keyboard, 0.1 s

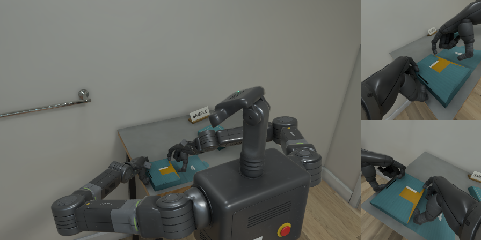R 2 1032 1228, -32 93 -16, -52 -3 86, 45, tips 15 9 113, 13 94 118, 6 43 74, -10 40 66, -21 39 59. L -103 1057 1197, 42 88 23, 1 25 -97, 26, tips 16 -18 107, 17 -75 106, 6 -44 75, -10 -40 66, -21 -39 59. Base. Camera 1073, 1 55 84, 100 -3 0

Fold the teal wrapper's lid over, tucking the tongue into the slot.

R> d11 r1 w6 i1 q7 l1 x5 index 1 -2 -1
